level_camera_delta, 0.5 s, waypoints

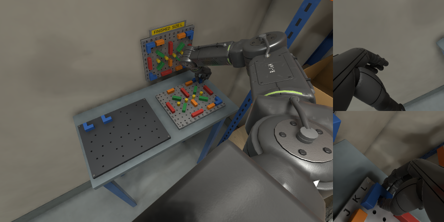R 174 561 624, 0 100 1, 86 -1 52, 10, tips 13 28 104, 20 51 105, 5 51 105, -8 34 48, -18 34 43. L -425 270 107, 0 100 0, 62 0 -78, 81, tips 13 10 103, 18 -89 104, 3 -90 105, -11 -90 102, -24 -88 86. Base. Head -38 53. Camera 1479, 0 80 60, 100 0 0

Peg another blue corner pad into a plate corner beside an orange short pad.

R500509500499501501490t501504499i500499499m500498499r500500500l500500500 L500500500500500500500 B500500500
